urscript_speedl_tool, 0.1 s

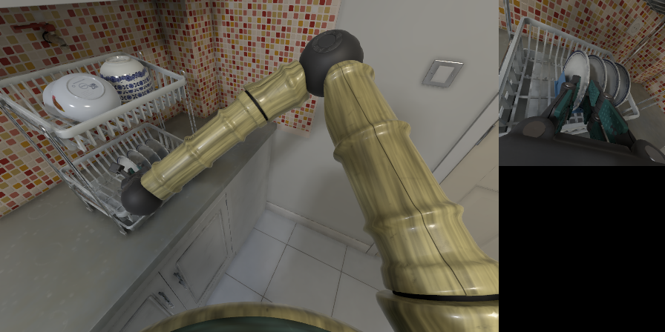R -358 461 478, -50 41 76, 77 -20 61, 17. Base. Camera 1494, 0 67 74, 100 0 0

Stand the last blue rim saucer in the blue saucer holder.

speedl(in_tool([0.004, 0.005, -0.056, 0.00, 0.00, 0.00]), a=5)
rq_move(216)
set_base([0.000, 0.000, 0.00])
